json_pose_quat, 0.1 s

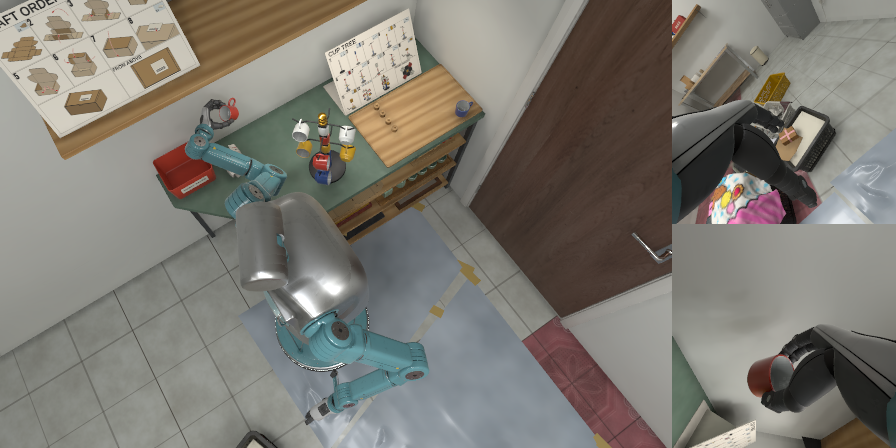R -77 -698 1100, -85 -13 -51, 2 -97 22, 51, tips 16 13 124, 24 80 125, 6 78 125. L 189 360 734, 0 0 -100, -100 0 0, 96, tips 15 12 123, 21 -106 124, 4 -106 125. Base. Camera 88 411 2586, -17 -32 -93, -84 54 -3
{"right": {"position": [-0.077, -0.698, 1.100], "rotation": [0.101, 0.866, -0.048, -0.487], "gripper": 0.051, "thumb": [0.016, 0.013, 0.124], "index": [0.024, 0.080, 0.125], "middle": [0.006, 0.078, 0.125]}, "left": {"position": [0.189, 0.360, 0.734], "rotation": [0.000, 0.707, -0.707, -0.001], "gripper": 0.096, "thumb": [0.015, 0.012, 0.123], "index": [0.021, -0.106, 0.124], "middle": [0.004, -0.106, 0.125]}, "base": [0.000, 0.000, 0.000]}

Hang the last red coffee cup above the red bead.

{"right": {"position": [-0.132, -0.691, 1.091], "rotation": [0.063, 0.848, -0.108, -0.515], "gripper": 0.037, "thumb": [0.016, 0.030, 0.122], "index": [0.023, 0.071, 0.124], "middle": [0.006, 0.070, 0.124]}}
